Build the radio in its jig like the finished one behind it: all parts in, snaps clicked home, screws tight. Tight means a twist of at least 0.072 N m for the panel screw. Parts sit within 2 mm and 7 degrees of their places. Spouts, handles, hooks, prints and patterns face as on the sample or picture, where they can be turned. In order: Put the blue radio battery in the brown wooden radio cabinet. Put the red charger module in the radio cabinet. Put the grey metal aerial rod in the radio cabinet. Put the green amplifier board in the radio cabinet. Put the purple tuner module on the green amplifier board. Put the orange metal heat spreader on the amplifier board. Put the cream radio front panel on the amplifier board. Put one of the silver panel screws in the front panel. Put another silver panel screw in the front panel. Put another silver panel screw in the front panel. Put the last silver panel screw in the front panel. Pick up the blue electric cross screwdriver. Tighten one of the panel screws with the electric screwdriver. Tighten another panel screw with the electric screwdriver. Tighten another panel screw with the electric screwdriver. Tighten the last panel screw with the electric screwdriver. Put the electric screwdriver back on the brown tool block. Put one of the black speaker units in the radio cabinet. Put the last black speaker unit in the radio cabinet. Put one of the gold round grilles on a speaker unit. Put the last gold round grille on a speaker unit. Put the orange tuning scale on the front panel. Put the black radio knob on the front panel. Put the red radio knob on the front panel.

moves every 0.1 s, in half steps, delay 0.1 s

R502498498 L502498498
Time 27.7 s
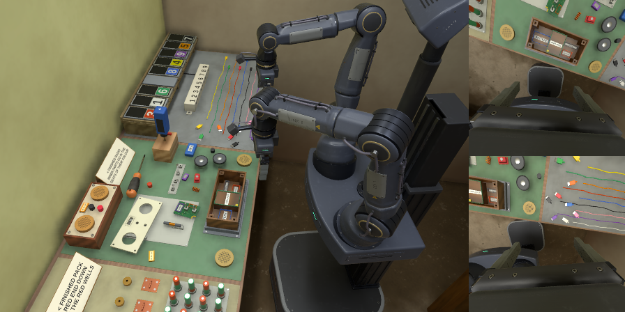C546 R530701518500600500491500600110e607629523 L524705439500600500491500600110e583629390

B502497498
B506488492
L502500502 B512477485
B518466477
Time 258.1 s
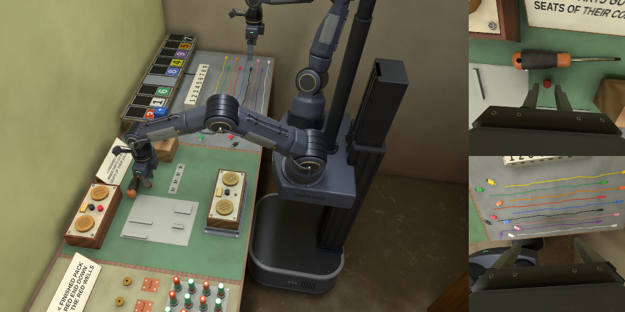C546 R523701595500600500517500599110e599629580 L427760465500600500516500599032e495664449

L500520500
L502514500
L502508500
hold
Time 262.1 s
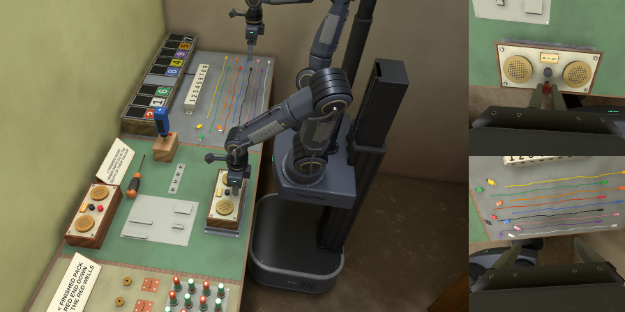C546 R523701595500600500517500599110e599629580 L506744443500600500515500599017e561630430

hold
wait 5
L502504500
L502508500
L502512500
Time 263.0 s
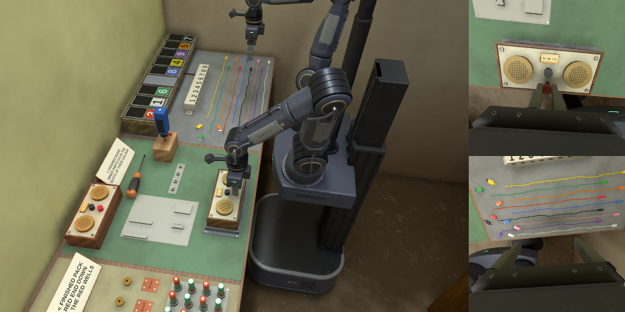C546 R523701595500600500517500599110e599629580 L506744442500600500516500599017e560630430

L502514500
L502512500
L502508500
L502506500
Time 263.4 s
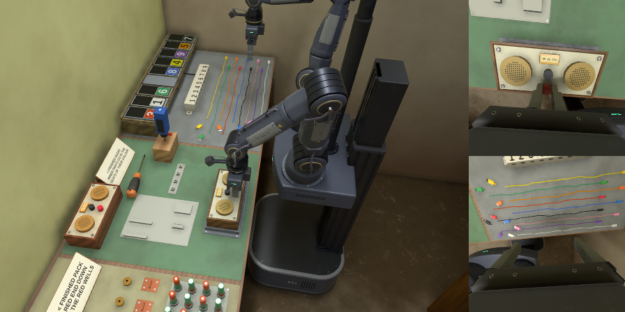C546 R523701595500600500517500599110e599629580 L506747443500600500516500599017e557630430

L502504500
L502502498
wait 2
L502506500
L502512500
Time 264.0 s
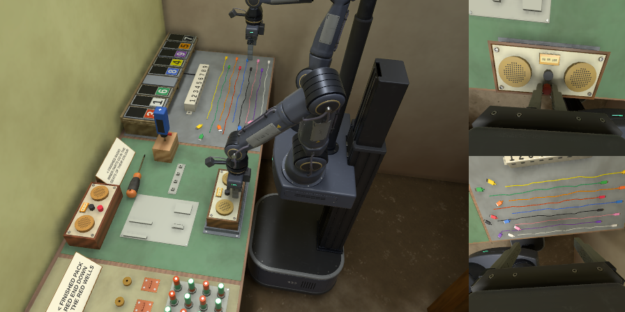C546 R523701595500600500517500599110e599629580 L506748443500600500515500599017e557630430

L502516500
L502520498
L502522498
L502522498
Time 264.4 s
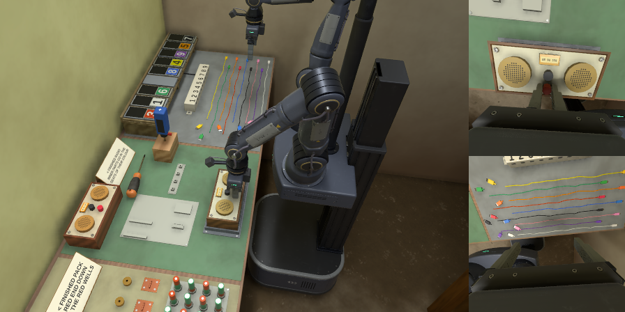C546 R523701595500600500517500599110e599629580 L506748443500600500516500599017e556630430

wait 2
L502514498
L502508498
L502504498
L502502498
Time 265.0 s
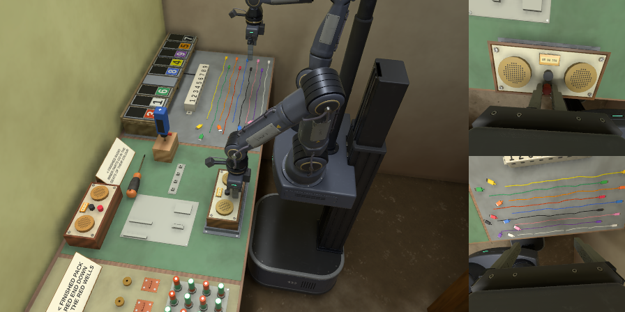C546 R523701595500600500517500599110e599629580 L506748443500600500516500599017e557630430

hold
L502500500
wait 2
L502500500500498500510
L502500498500498500508
hold
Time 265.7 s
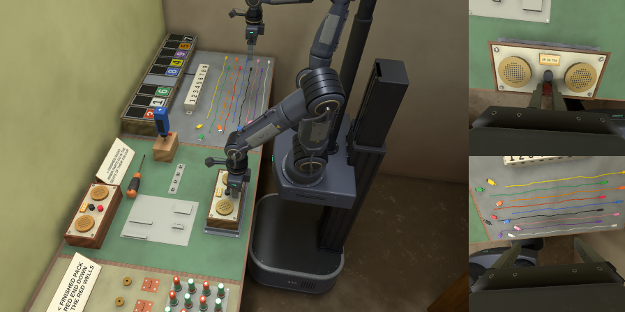C546 R523701595500600500517500599110e599629580 L506748443500600500515500599017e556630430

L502500500
hold
L502492500
L502482500
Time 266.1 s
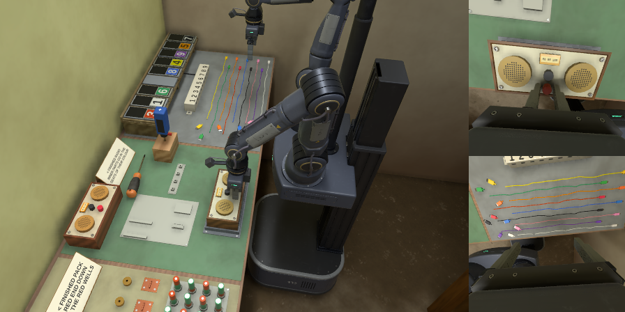C546 R523701595500600500517500599110e599629580 L506748443500600500515500599025e556630430

L500476500
L500474500
L502482500
L502494500
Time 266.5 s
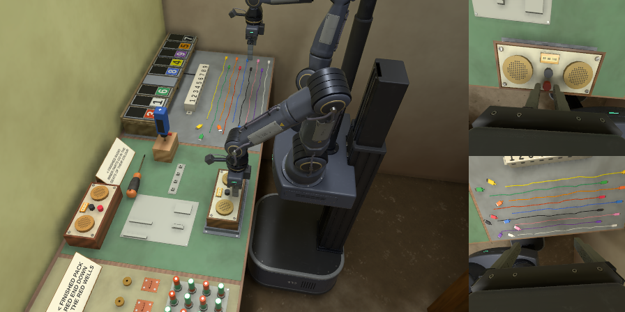C546 R523701595500600500517500599110e599629580 L506743443500600500515500599025e562630430

hold
hold
L497492492500500500540
L492480481500500500540
